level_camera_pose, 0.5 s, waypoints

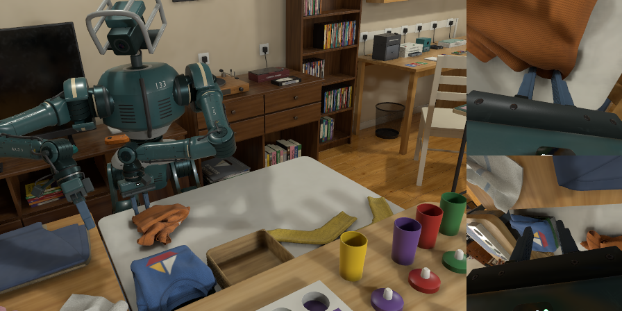R -405 571 842, 36 85 -38, -35 50 79, 40. L -348 713 1113, 7 99 -13, -88 0 -47, 27. Base. Camera 1496, -2 42 91, 100 6 0
R399643461536585462465550579040 L413678528507599487412500453027 B500500500

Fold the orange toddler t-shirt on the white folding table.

L413680528
